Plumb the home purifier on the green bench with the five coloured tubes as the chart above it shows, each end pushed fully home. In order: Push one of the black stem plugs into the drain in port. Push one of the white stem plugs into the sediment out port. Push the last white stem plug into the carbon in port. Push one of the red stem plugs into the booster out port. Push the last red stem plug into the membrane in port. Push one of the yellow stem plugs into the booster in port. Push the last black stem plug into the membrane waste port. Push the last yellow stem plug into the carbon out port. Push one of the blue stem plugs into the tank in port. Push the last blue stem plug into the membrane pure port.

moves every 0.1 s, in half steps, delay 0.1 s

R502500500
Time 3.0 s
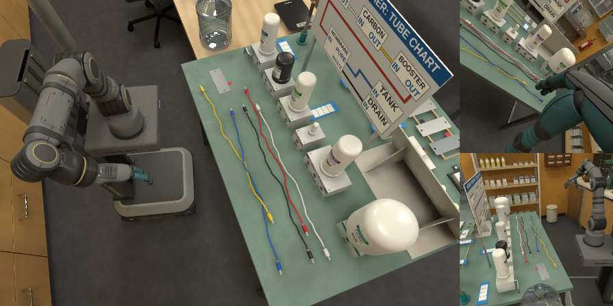C565 R437664307500600500599500511080t513490603i520589604m505590605e401640375

hold
Ri501500500
Rm501500500
Ri502500500m502500500
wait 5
R502504501
R502514501e500516500
R502530501e500532500
R502548500e500548500
R502562500e499552504
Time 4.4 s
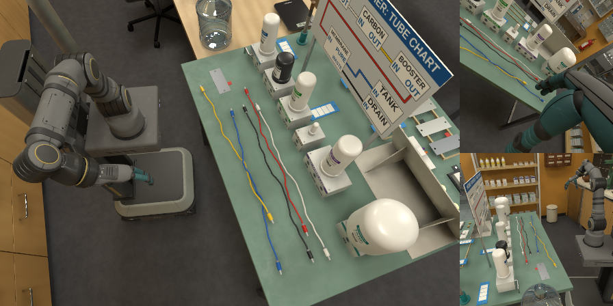C565 R437667307500600500599500511080t513490603i520589604m505590605e401644375

R502564500e499552504
R502560501e499552502
R502552501e500552500
R500552500e500552500
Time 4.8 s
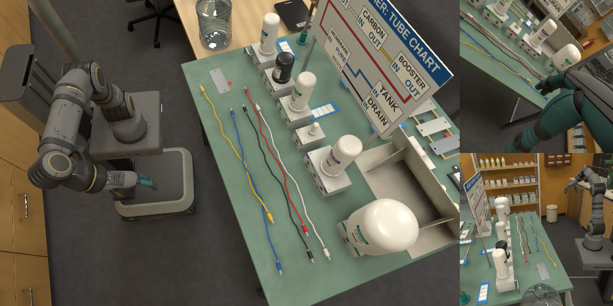C565 R437677307500600500599500511080t513490603i520589604m505590605e401653375

R502550500e502552500
R502552500e500552500
R502550501e500552500
R502546501e500554498
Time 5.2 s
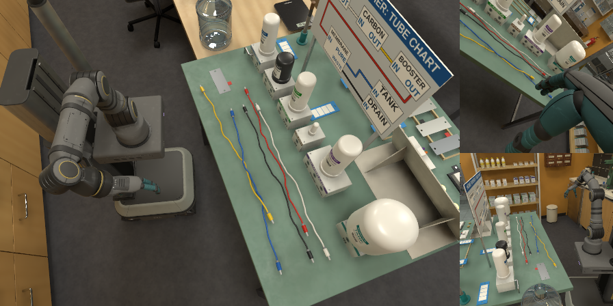C565 R437686307500600500599500511080t513490603i520589604m505590605e401662375

R500536502e501552496
R502520500
R502508500
hold
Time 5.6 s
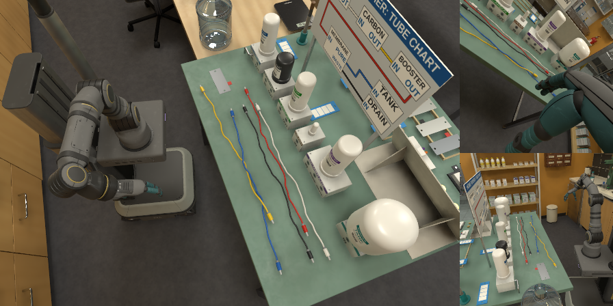C565 R437692307500600500599500511080t513490603i520589604m505590605e401669375

hold
hold
B501500501
B509500510
B524500527
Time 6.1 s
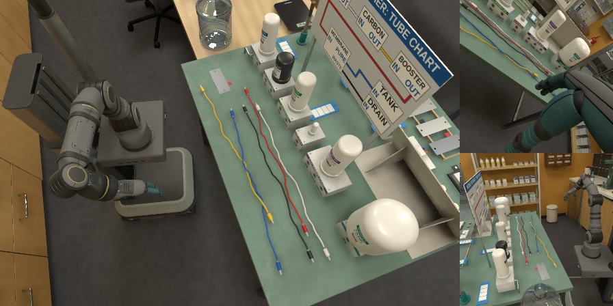C565 R438692307500600500599500511080t513490603i520589604m505590605e402668375

B540500545
B552500557
B555501561
B552501557
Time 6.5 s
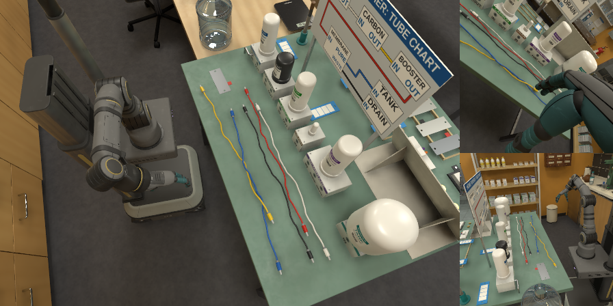C565 R465692317500600500597500524080t513490603i520589604m505590605e423668381

B541500546
B525499528
hold
hold
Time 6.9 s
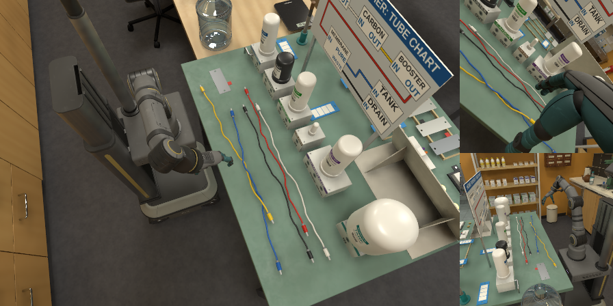C565 R488692329500600500594500535080t513490603i520589604m505590605e436668386

hold
hold
hold
hold
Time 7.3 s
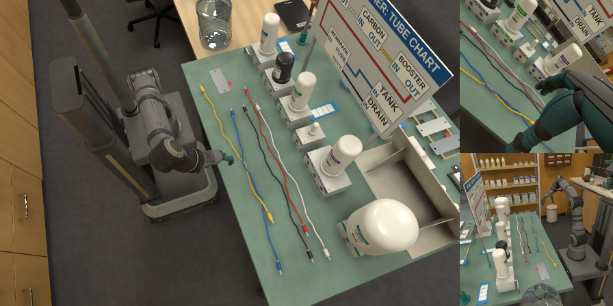C565 R487692329500600500594500534080t513490603i520589604m505590605e436668386

R505506511t500502501i500495501m500498500
R510512526t500507501i500490501m500492500
R518526553502500500500t500512501i500486501m500488500
R528538578504502501500t500512501i500488500m500488500
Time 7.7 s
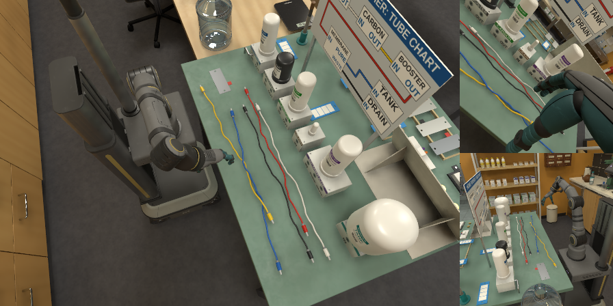C565 R488694332500600500594500534073t513495604i520579606m505582605e434667389

R536552603506502501500i500489500m500488500
R540560620506502501500t500506499i500489500m500488500
R542564630506502501500t500503498i500489500m500488500
R543566632506502501500t500507499i500489500m500488500
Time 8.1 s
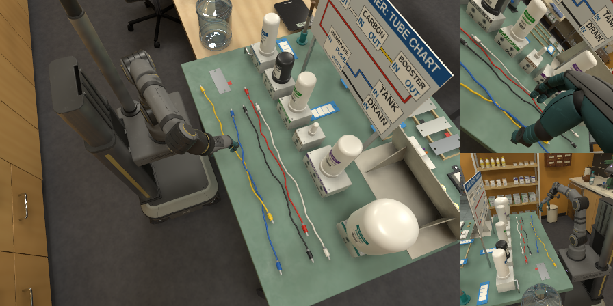C565 R495703351500600504594499533048t513505605i520565606m505567605e428665402

R545566631506502501500t500510500i500494500m500495500
R545568631506502501500t500511500i500496500m500495500
R545566631506502501500m500498500
R545566631506500501500t500508499i500494499m500493499
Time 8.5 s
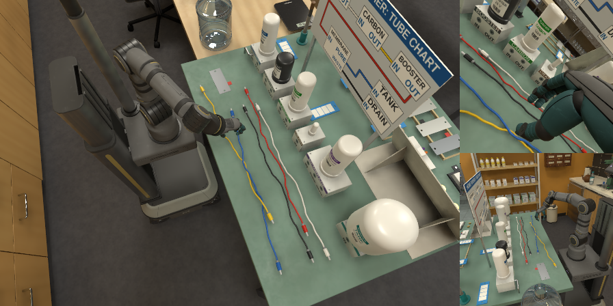C565 R502715373500600507595498532030t513516605i520558606m505560605e421666412

R545566631506500501500t500501500i500500499m500498500e481506531
R545566631506502501500t500502500i500499500m500499500
R545568631506502501500t501514497i499495499m500494498
R542568630506502501500t500502500i500501500m500501500
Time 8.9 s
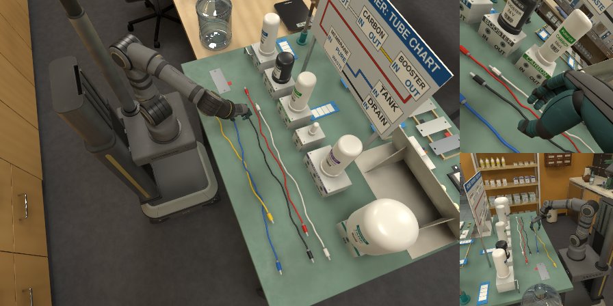C565 R509726396499599510595498531021t513522604i520555605m505556605e418667416

R540566620506502501500
R535564607506502499500
R529562580506500499500
R519558555
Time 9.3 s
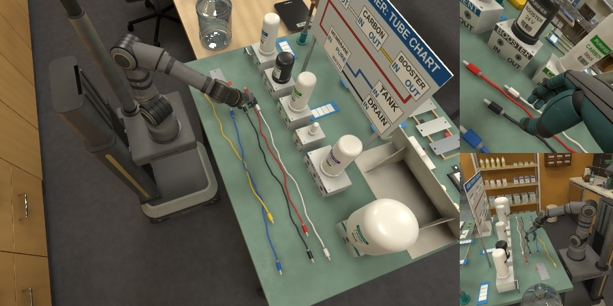C565 R515737415499599513595497530023t513521604i520557605m505558605e420666414

R513544528
R507530511
hold
R502506500
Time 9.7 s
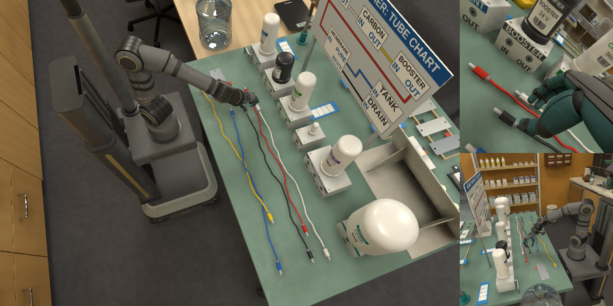C565 R517744418499599514595497530024t513521604i520557605m505558605e423666412

hold
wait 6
R502506501500502500500
R501512504
R501528506500504500500
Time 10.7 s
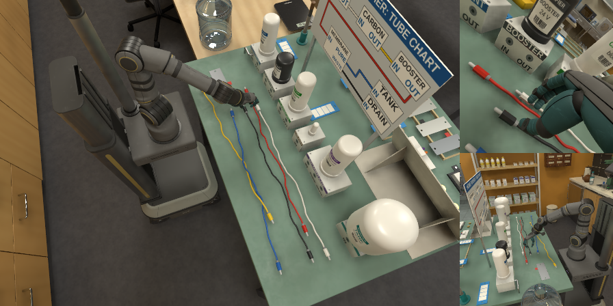C565 R517744418499599514595496530024t513521604i520557605m505558605e423666412

R499540506
R499550504
R500552502
R500542500
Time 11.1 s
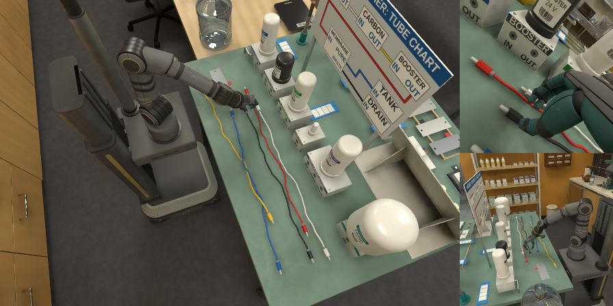C565 R516751419500599514596496528024t513521604i520557605m505558605e427665409

R502530500
hold
hold
hold
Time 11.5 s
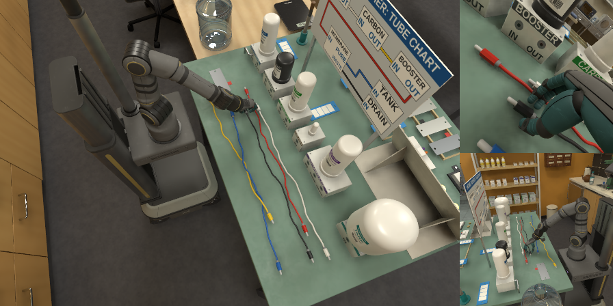C565 R517756419500599514596496528024t513521604i520557605m505558605e429665407

hold
R500502500i500501500
Rt500505499i500499500m500498499
Rt500502500m500498500
Rt500504500i500496500m500496500
Rt500503501m500496501
R502502501i500496500m500496500
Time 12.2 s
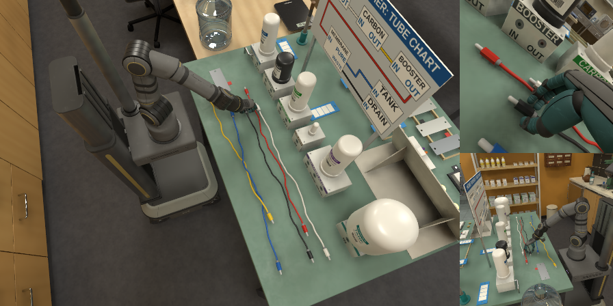C565 R516756419500599514596496528019t513524604i520555605m505555605e429665407

Rt500504500i500496500m500495500
Rt500506500m500495500
Rt500507499i500496500m500495500
Rt500502499i500496500m500495500
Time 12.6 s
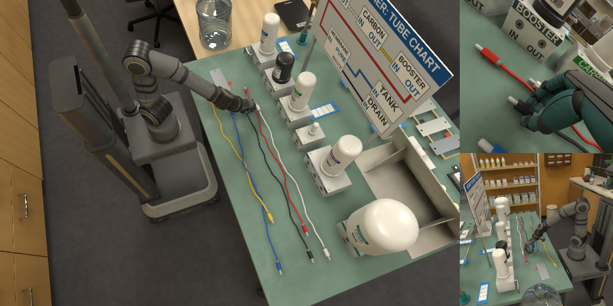C565 R516756419500599514596496528012t513526605i520551605m505550605e429665407

Rt500507498i500499500m500498499
Rt501514495i499496498m500496497
Rt502521492i498493497m499493496
Rt502521492i498492497m499492496
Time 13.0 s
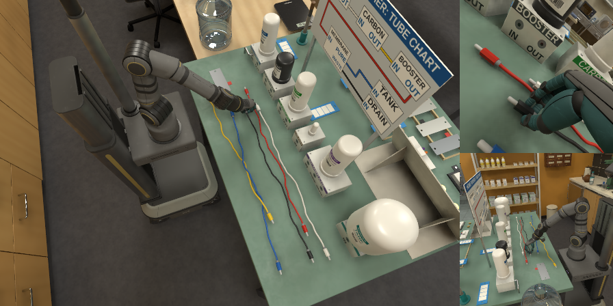C565 R517756419500599514596496528009t513528604i520550605m505549605e429665407

Rt502519493
Rt502519493
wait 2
R501490498t503523490i499490496m500490495
R501474498t503524490i499489496m500489495
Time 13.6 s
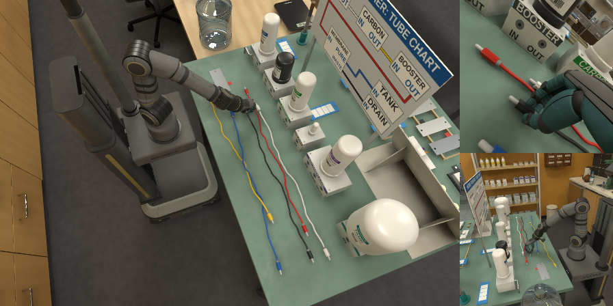C565 R517756420500599514596496528008t512529604i519551605m505549605e429665407

R501448498500502500500
R503430495500506502500e461504534
R509432484500516502500e465506535
R516446470499528504500t502518493i498492497m499491496
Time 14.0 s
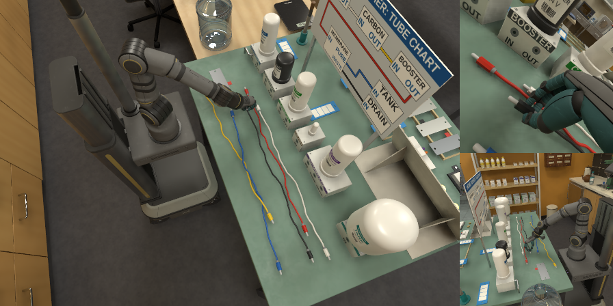C565 R517747419500599514596496527008t512529604i520550605m506549605e423666412

R524468453499544504500
R533486439497556507500
R539496429500566508500
R540500423500572508500t502519493
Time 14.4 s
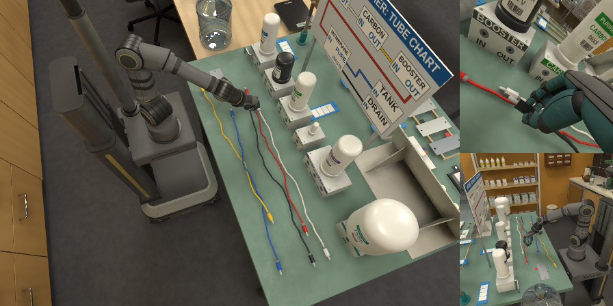C565 R521742411500599514600500501008t512529604i520551605m506550605e424666415

R540500423502574508500t503521492i498490497m499490496e542502511
R540500423502574508500t503523490i498489496m499489495
R539500427502570508500t503524489m499488494
R537498430501566506500i499488495
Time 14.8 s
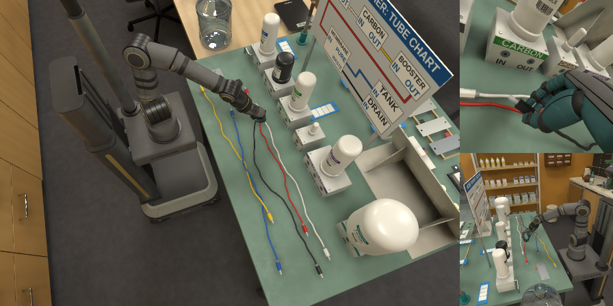C565 R527742398501599515592505460008t512530604i519551605m505550605e432666415

R536496432501564506500
R537496428503568505500
R540500423505572505500
R539504421505574505500
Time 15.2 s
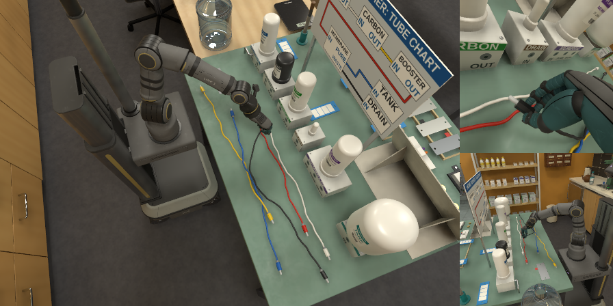C565 R533741386503599515569509429008t512530604i521551605m505550605e443669419

R540508425507572504500
R540510431507564504500
R537518446505552503500
R535526463502538501500
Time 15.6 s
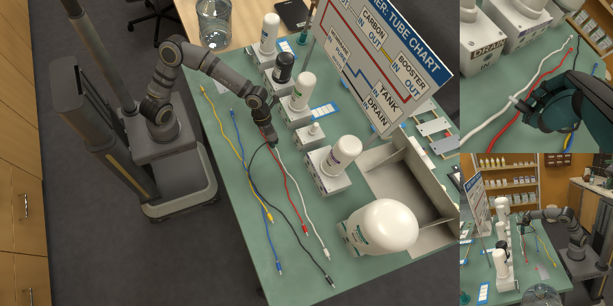C565 R540743374506598518535514407008t512530604i521551605m505550605e459678425

R528528481502524500500
R521524493
R512516497
hold
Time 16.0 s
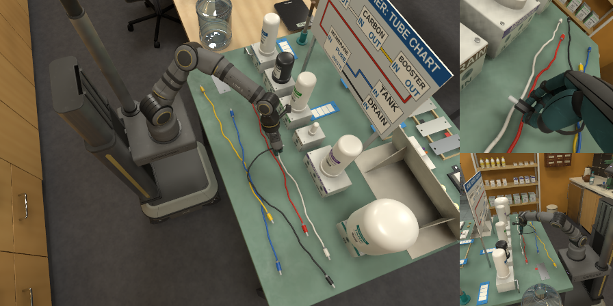C565 R545747371508598518522516404008t512530604i521551605m505550605e466683426

R502502500
hold
hold
R502498501
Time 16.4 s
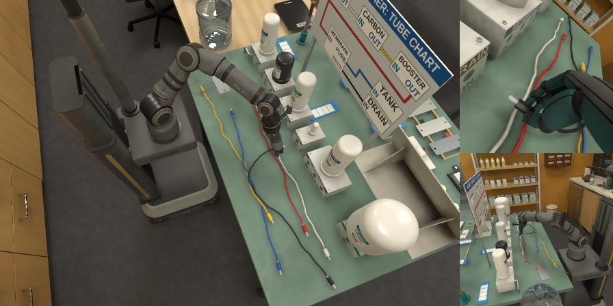C565 R545748371509598518522516404008t512530604i521551605m505550605e466683426

R509500504500496500500
R523500509500494500500
R543500517500492500500
R561500523500492500500e542546513
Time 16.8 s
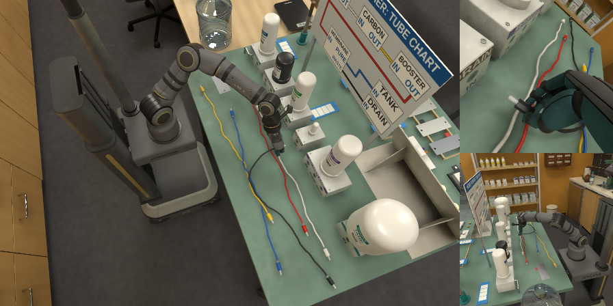C565 R547748372508598518524516404008t512530604i521551605m505550605e468684426

R561500525e549562524
R552500521e548570530
R539500516e536564524
R529500512e529556520
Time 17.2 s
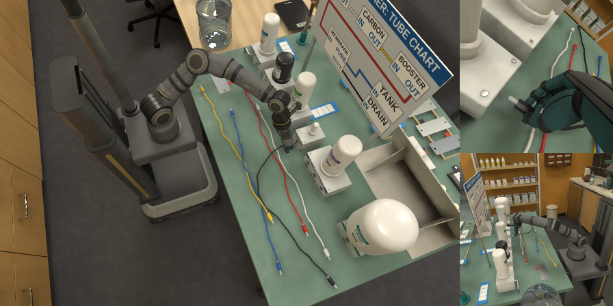C565 R557748376508598518526516405008t512530604i521550605m505550605e476695430

R520500508500498498500e520542514
R514500507e512528509
R510500508e507514504
Re503506503
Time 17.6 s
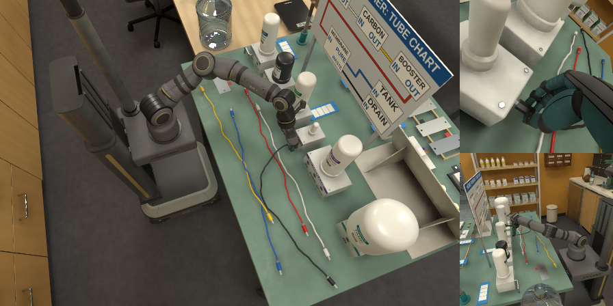C565 R560748377508598518527515405008t512530604i521551605m505550605e478701431

hold
hold
hold
R505500505t504527487i497486495m500486493
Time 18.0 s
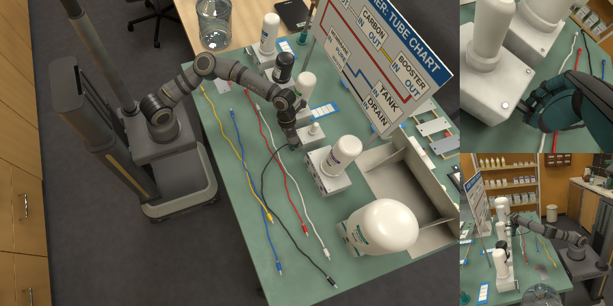C565 R560748377508598518527515405008t512530604i521551605m505550605e478701432

R507498504t506533482i496483493m499483490e504508501
R508498508t506534481m498482490e507514503
R510500510i497482492e507516504
hold
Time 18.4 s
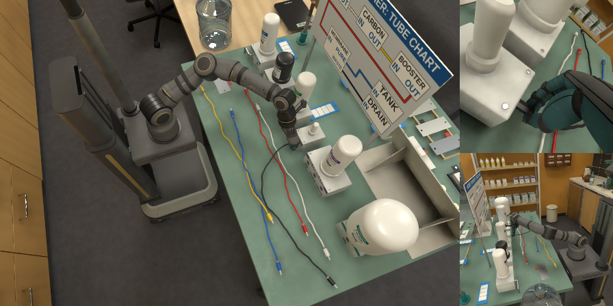C565 R560748377508598518527515405007t512530604i520551605m507550605e479703432

hold
hold
hold
R511500514
R514500515e504508501
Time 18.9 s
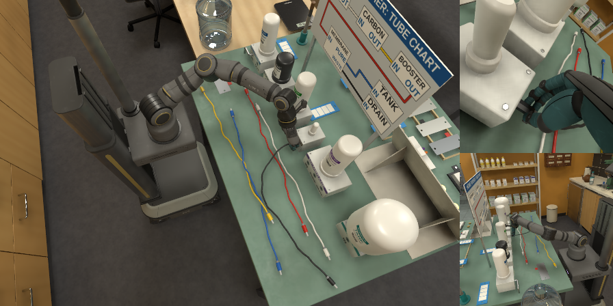C565 R560748377508598518526515405007t512530604i522550605m508550605e479703432

R516500517e509522504
R514500515e513530505
R512500516e510526506
R512500518
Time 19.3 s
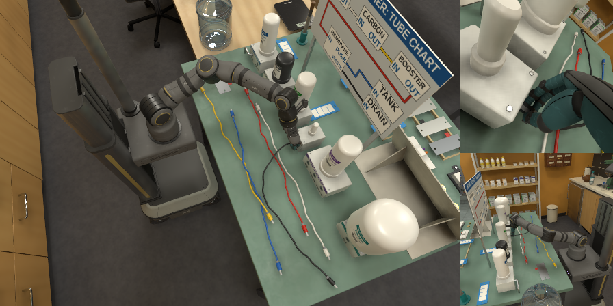C565 R561748377508598518526515405007t513530604i523550605m508550605e481708433

R511500514
R507500511
R501500504
R498500499
